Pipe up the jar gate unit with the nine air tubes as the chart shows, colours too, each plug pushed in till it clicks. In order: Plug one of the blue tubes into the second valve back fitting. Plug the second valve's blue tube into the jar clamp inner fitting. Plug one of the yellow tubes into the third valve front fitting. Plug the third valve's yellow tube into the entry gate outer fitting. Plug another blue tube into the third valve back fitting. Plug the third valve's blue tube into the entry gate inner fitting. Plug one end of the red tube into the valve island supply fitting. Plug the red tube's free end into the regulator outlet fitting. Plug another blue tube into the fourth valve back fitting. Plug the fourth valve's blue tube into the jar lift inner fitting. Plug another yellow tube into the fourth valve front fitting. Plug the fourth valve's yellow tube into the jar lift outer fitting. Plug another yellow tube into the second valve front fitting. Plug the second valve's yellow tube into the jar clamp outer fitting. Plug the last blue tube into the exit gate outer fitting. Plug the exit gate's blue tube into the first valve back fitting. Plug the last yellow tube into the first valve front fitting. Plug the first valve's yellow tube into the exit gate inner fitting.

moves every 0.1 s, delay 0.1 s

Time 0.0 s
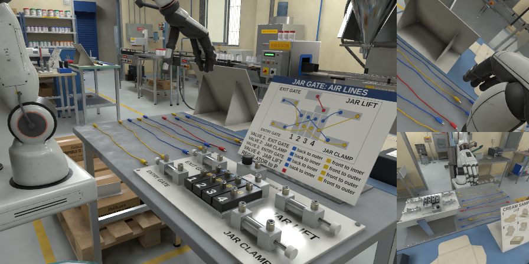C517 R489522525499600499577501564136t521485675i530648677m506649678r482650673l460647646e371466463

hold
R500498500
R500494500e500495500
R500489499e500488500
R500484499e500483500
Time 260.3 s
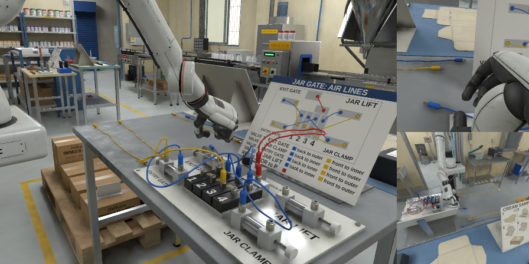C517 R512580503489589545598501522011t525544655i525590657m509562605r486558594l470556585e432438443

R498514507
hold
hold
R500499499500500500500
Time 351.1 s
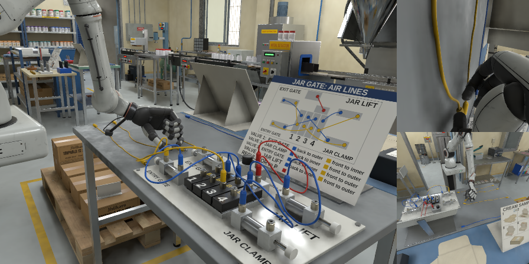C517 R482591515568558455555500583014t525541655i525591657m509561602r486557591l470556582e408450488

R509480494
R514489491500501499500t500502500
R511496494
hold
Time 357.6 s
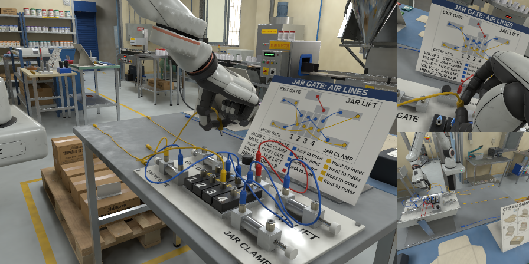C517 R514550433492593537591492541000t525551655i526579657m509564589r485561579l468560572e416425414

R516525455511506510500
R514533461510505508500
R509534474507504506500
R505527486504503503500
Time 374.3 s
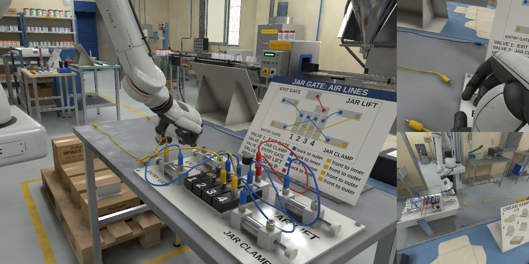C517 R481579487479589541590500545011t524544654i525590656m509562606r486557594l470555585e423429433

R495515507
R497504502500500499500
hold
hold
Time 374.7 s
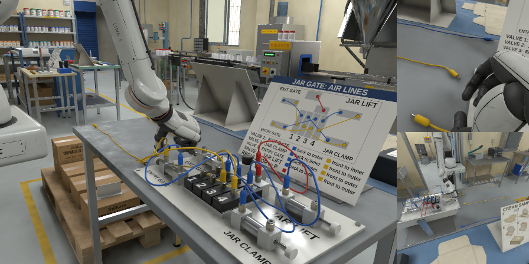C517 R480585490478589540588500547011t524544654i525590656m509562606r486557594l470555585e429434437

hold
hold
R499500499
R499500498
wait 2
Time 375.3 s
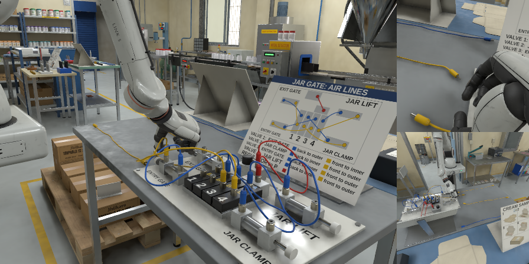C517 R479585490478589540588500547011t524544654i525590656m509562606r486557594l470555585e429434436

hold
R487504509500502500500
R474508519500505500500
R468510522500506500500
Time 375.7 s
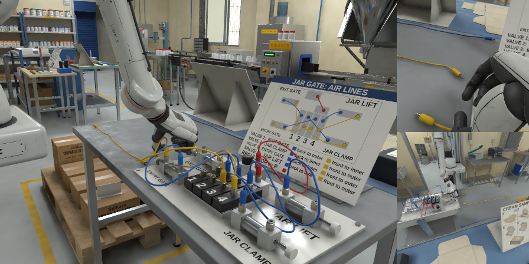C517 R476586493479589541589500545011t524544654i525590656m509562606r486557594l470555585e429434438

R470510520500505500500
R477512515
R485513509500501500500
R493511504
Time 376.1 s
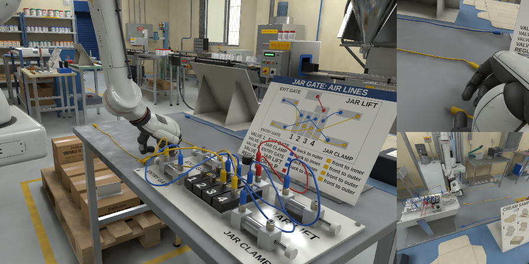C517 R465591501482589542592500540011t524544654i525590656m509562606r486557594l470555585e427435447

R498508501
R500505499
R500502499
hold
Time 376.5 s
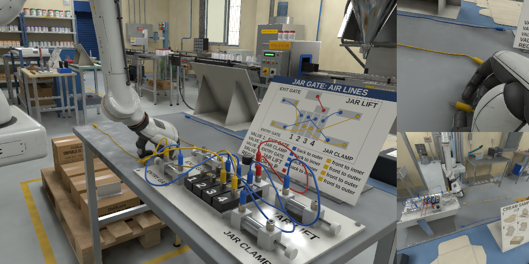C517 R465594501482589542592500539011t525544654i525590656m509562606r486557594l470555585e430438449

R499501500
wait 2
Rt499504501i500496501
hold
Ri500495500
Rt500503500i501495500
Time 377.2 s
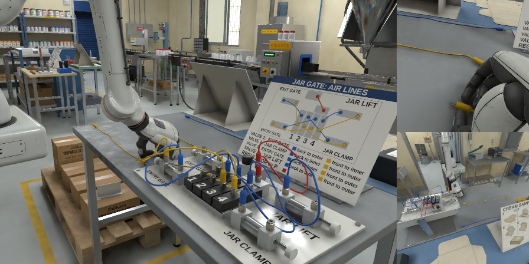C517 R465594501482589542592500539006t525547655i525586657m509562606r486557594l470555585e430438449

Ri501495500
Rt499503500i500495500
Rt499503500i500495500
Rt499499500i500499500
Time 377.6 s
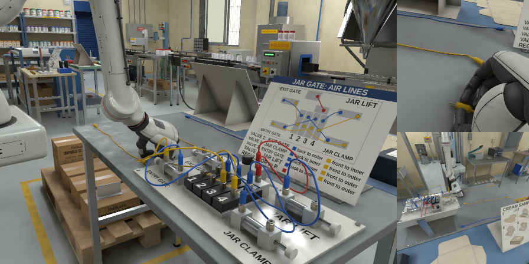C517 R464594501482589542592500539001t525549654i526581657m509562606r486557594l470555585e430438449

Rt500507497i501493496m500500497r500500498l500500498
Rt501515492i503485491m500499495r500500496l501500496
Rt502522489i504480487r500500496l501501496
Rm500500495r500500496l501501496
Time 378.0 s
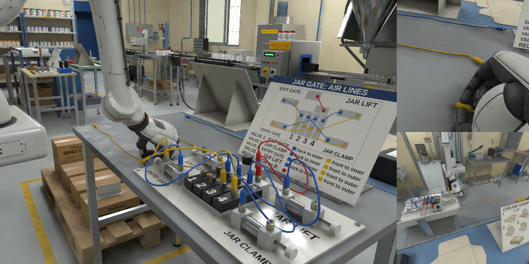C517 R464595501482589542592500539000t525551653i526578656m509562602r486557591l470556582e430438449

R500497498t503522489i504480488m500500495r500500496l501501496
R501493497m500500496r500501496
R503483495500499499500t502518492i502483491m500500496r500501496l500501497
R505470491499498498500t501514494i502487493m500500496r500501496l500501497
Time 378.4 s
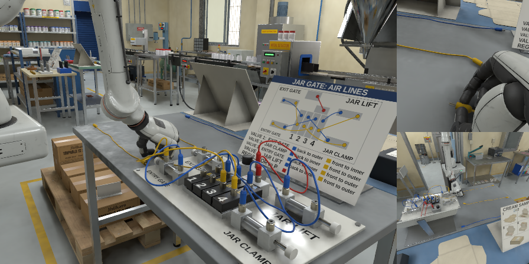C517 R465593501482589542592500539000t525551654i527578656m509561597r486557586l470557577e429437449

R507460487498496496500t501510495i500490495m500500496r500501496l500501497
R509452484497494493500m500500496r500501496l500501497
R512450481497493491500t502513494i502488494m500501497
R513451479497492490500t503516493i503486492m500502498r499502498l500501498
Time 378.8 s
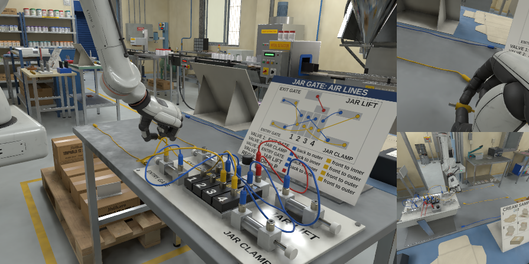C517 R469575495487592538589494545000t525551654i526578656m509562591r486558581l469558573e416426440

R515454476496491490500t503518491i504484490m500502498
R516456474495491489500t503520490i504482489r499502499
R518458472495490488500t503522488i504480487r500502499
R519460469495489487500
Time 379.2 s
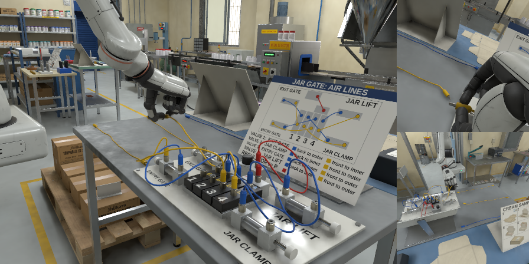C517 R476555484499595531580482557000t525552654i526578656m509564589r486560579l469559572e398417430

R520464468495489487500t504523488i505478487
R521464468495489486500
R521466469495489487500
R521469468495489487500
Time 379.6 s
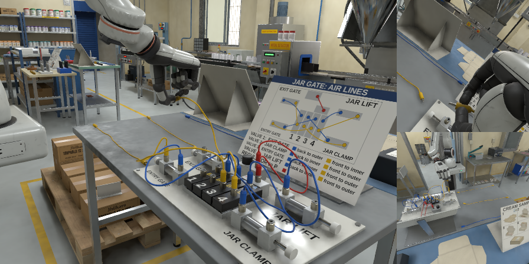C517 R485539470514596525565472571000t525552654i526578656m509564589r486561579l469559572e387414425

R523473468495489486500
R525475468494489486500
R527481469494489487500
R530485468495489486500
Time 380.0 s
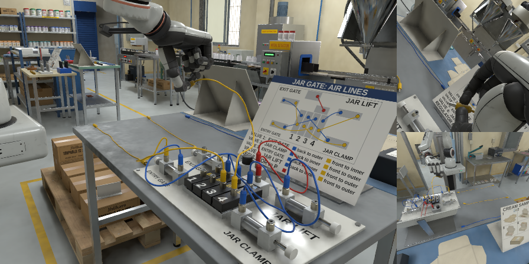C517 R496527456531593521546466582000t525552654i526578656m509564589r486561579l469559572e386414423

R532490468495489486500
R533495469495490486500
R534499470495490486500
R534502470495490486500
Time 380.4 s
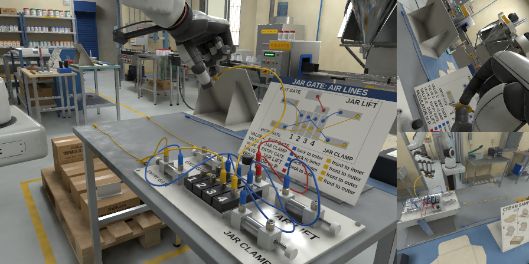C517 R511524442546586521524465591000t525552654i526578656m509564589r486561579l469559572e396416419

R535503470495490486500
R536504470495489486500
R535504471495490486500
R536504470495490485500
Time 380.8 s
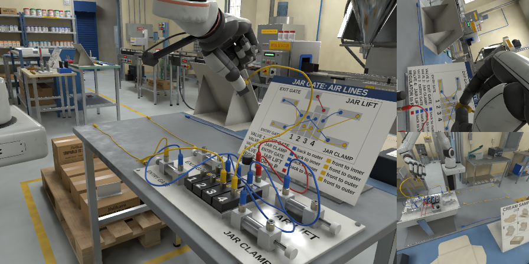C517 R527525428560577524501470595000t525552654i526578656m509564589r486561579l469559572e411423411

R537506468495490485500
R538510468495490486500
R538516469495491486500
R535523472495491486500
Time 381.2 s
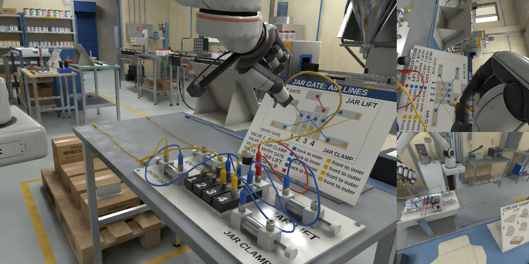C517 R545528414570565529479479596000t525552654i526578656m509564589r486561579l469559572e427435401

R531532474496491486500
R525540479496492487500
R520546483496494489500
R515549487496495490500
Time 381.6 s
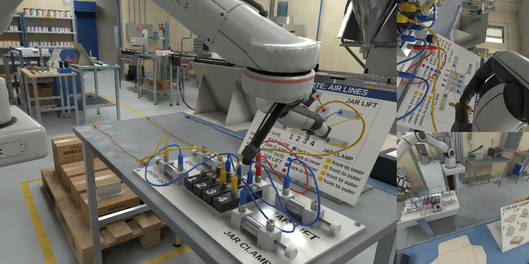C517 R559546403577552537461492592000t525552654i526578656m509564589r486561579l469559572e443461389

R511546491497495491500
R507536494498497494500
R504523496499499497500
R501508499
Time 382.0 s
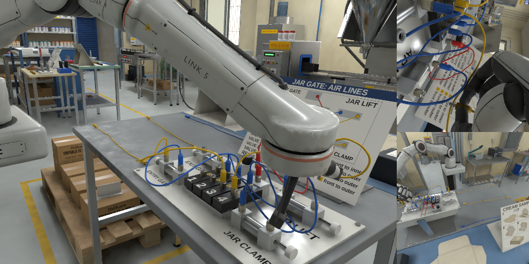C517 R563561400579546541455498589000t525552654i526578656m509564589r486561579l469559572e448476386

Rt503522489i505479488
R499498500499501500500t502518491i504483490
Rt502514493i503486492m500501499r499501499l500501499
Rt501512495i502489494l500501500
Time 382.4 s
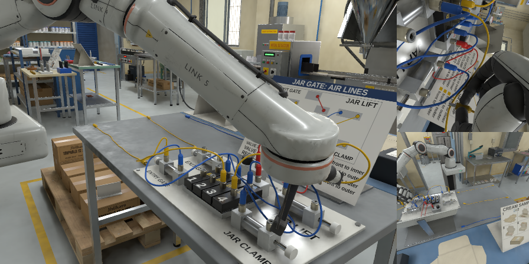C517 R563562399579545540455499589000t525551655i526578657m509564589r486561579l469559572e449478386

hold
Rm500500501
R499498502
hold
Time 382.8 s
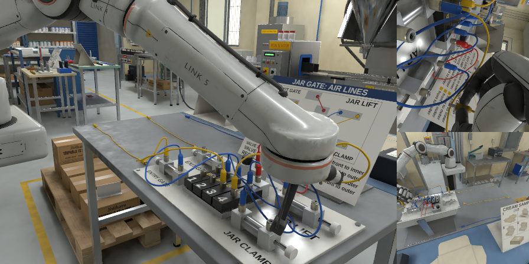C517 R563562399579546540455499589000t524551655i526578657m509565588r485562579l468560571e449478386

hold
R499499500
hold
R499501500
R497514501503500500500
R496526503506500501500
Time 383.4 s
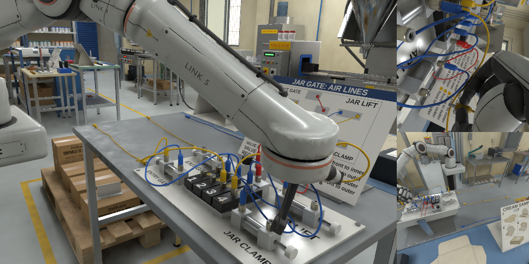C517 R563563400579545540455499589000t524551655i526578657m509565589r485562579l468560571e449478386

R497525502t502513494i503488494m500499500r500500501l501499501
R498514501
R498505500500500500500t502516493i502485492
Rt501512495i500489494r500500499
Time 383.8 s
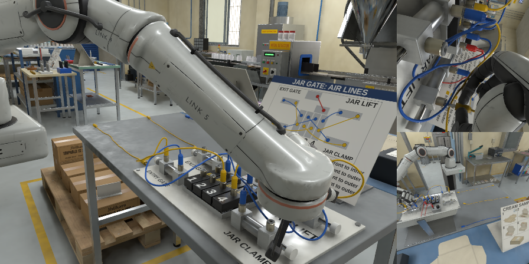C517 R562572400579544543455494589000t524551655i528578657m509564589r485562580l469559572e450487385

hold
Rt502512494
hold
hold
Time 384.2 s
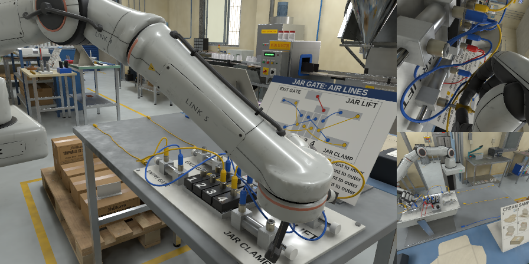C517 R562572400579544543455494589000t524551655i526578657m509564589r486561579l469559572e450487384

R499499501
hold
R499501501
R499502501
R498503501
R499503501
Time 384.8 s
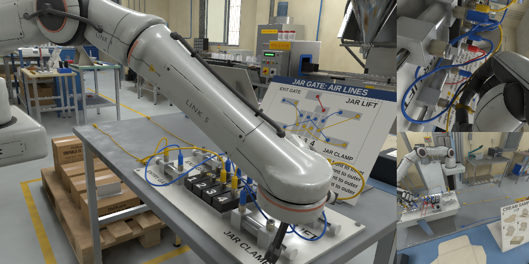C517 R562573400579544543455494589000t524551655i526578657m509564589r486561579l469559572e450488385

hold
Rt502515493i503486492
Rt502517492i503484491
Rt503519490i504482489
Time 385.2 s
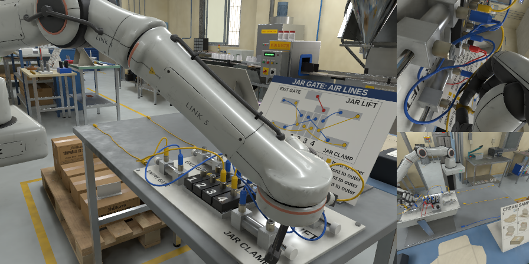C517 R562574400579544543455494589000t524551655i526578657m509564589r486561579l469559572e451488385

Rt503521489i503480488
Rt504524487i503478486
Rt504525486i505477485
hold
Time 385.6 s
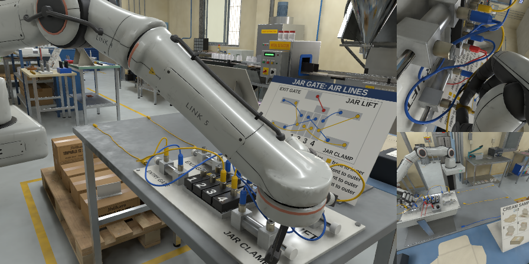C517 R562574400579544543455494589000t524551655i526577657m509564589r486561579l469559572e451488384

hold
R499502500
R499505500
R499508500
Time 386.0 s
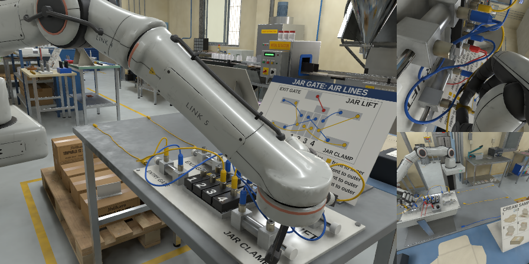C517 R562574400579544543455494589000t524551655i526578657m509564589r486561579l469559572e451489384

R499510499
R499511499
R499512499
R499510500
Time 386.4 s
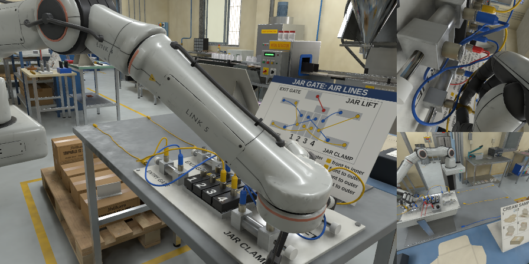C517 R563576400579544543455494589000t523552655i526578657m509564589r486561579l469559572e451491384

hold
hold
R499506500t504521489i504479487m500500502r500499501l500500501
R499504500501500500500t503510494i502491493m500499507r500499502l501499502
R498503500t502496499i499506498m500497511r500499507l501497506
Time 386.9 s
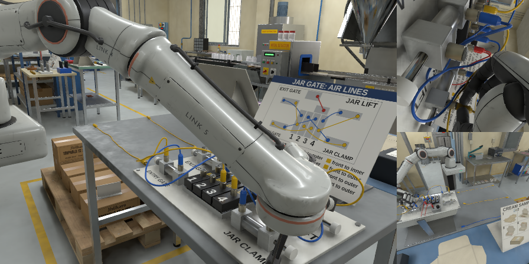C517 R562576400579544543455494589000t523552655i526578657m509564589r486561580l468559572e451492384

R498502500t501491500i498511499m499500509r500498508l501497510
R494498498t501490502i498512501m499500505
R491490496t500494501i499510501m500500503r500499503l501499505
R486478492500501500500m500500503r500500503l501500502
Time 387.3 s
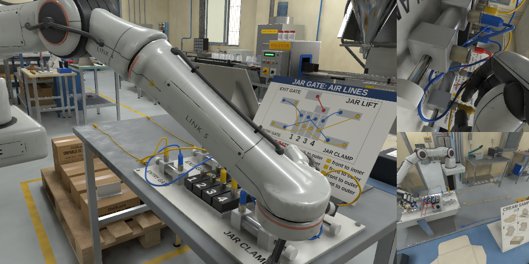C517 R562577400579544543455493589009t524545655i525588656m509562600r486559588l469556582e451491384

R483467491502503502500m500500503r500500503l501500502
R485455493504506503500t500501500i499500500m500500503r500500503
R488449497505509504500i500497500r500499502
R487448507506509504500i500496500r500499502
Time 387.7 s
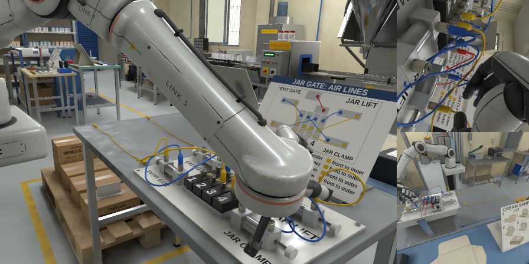C517 R556564396580544540460490591013t524543655i524594656m509562604r486558592l470556585e446475383

R483455519507508506500
R480468533509507508500
R477480543510506509500
R476492548510506511500
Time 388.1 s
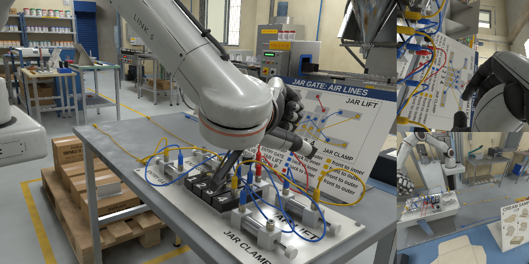C517 R549545404581548533475477594011t524544655i525590657m509561605r486557593l470556585e437452389

R476497549510506512500
R476499549510506512500
R476499550509506512500
R476500549508506511500
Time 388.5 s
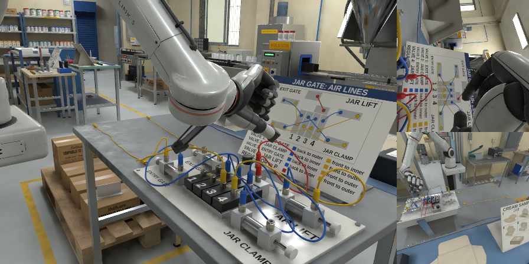C517 R539544425576557532491460591011t524544655i525590657m509561605r486557593l470556585e432440400

R475500549508505511500
R476499548507505511500
R476499549506505512500
R476500549506505511500
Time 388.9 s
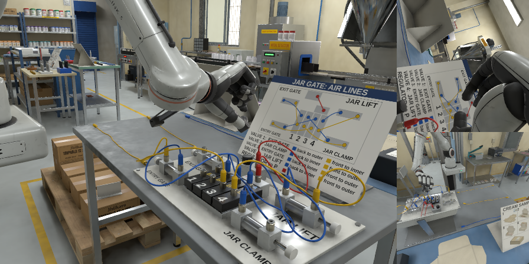C517 R529544447568566532508450586011t524544655i525590657m509561605r486557594l470556585e427433411

R475500548506504511500
R476499547505504510500
R476499548505504510500
R475499549504503510500
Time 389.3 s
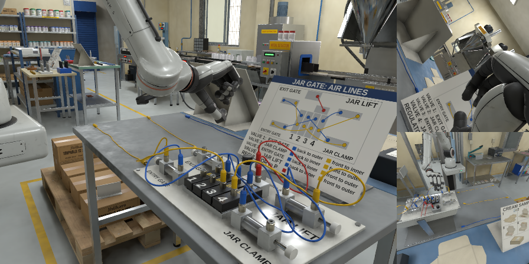C517 R519545468558574533524446580011t524544655i525590657m509561605r486557594l470556585e421427421

R476499548504503510500
R476499548504503510500
R476499549504503510500
R476500548504502510500
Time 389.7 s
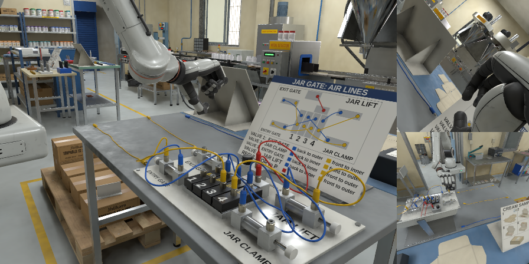C517 R508546490548581534538446575011t524544655i525590657m509561605r486557594l470556585e414423431

R476499548504502509500
R476499548504502509500
R476499548504502509500
R476499547504503509500
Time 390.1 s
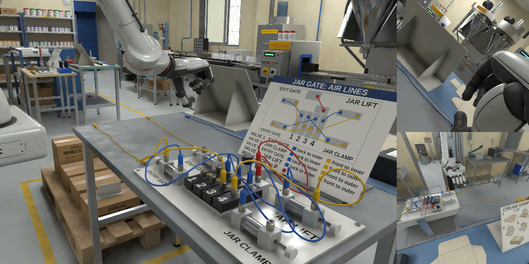C517 R498546512536586537549449571011t524544655i525590657m509561605r486557594l470556585e409422440

R476499547504503510500
R476499548504502510500
R477499548504502510500
R477499548505503509500
